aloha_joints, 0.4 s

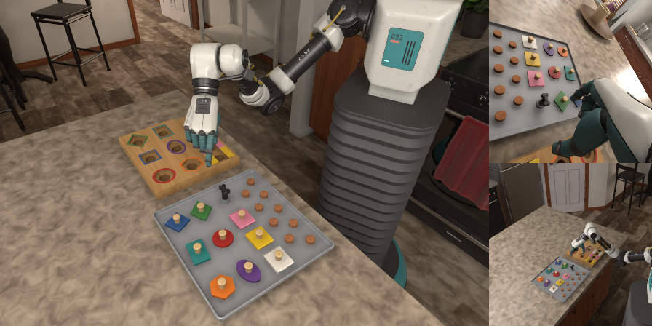R joints 38 29 104 45 -102 -10, 541 -325 129, 0 0 -100, 91 42 0, 53, tips 15 1 124, 16 92 125, 6 44 75, -10 40 66, -21 39 59. Torso joints 376. Base. Camera 1086 105 662, -66 -40 -64, -51 86 -1
[0.664, 0.502, 1.807, 0.781, -1.782, -0.182, 0.55, 0.015, 0.001, 0.124, 0.016, 0.092, 0.125, 0.006, 0.044, 0.075, -0.010, 0.040, 0.066, -0.021, 0.039, 0.059, 0.376, 0.000, 0.000, 0.000]

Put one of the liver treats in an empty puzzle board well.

[0.591, 0.387, 2.006, 0.590, -1.884, -0.012, 0.26, 0.015, 0.020, 0.124, 0.016, 0.071, 0.125, 0.006, 0.044, 0.075, -0.010, 0.040, 0.066, -0.021, 0.039, 0.059, 0.376, 0.000, 0.000, 0.000]
